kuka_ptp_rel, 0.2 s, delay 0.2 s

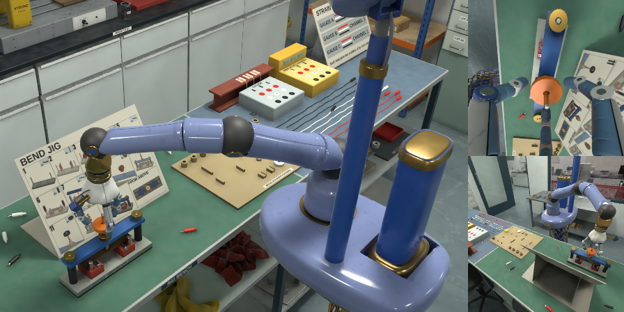R joints -70 61 -44 53 37 77 56, 443 486 163, 3 -1 -100, 94 -34 3, 66, tips 0 -41 146, 35 20 147, -35 20 147. Torso joints 595. Base. Camera -542 1180 1218, 51 -63 -58, -75 -66 5

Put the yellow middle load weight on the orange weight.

PTP_REL {A1 -2.38, A2 -5.51, A3 -2.16, A4 10.49, A5 -1.00, A6 -3.06, A7 -2.23}
GRIP(66.1)
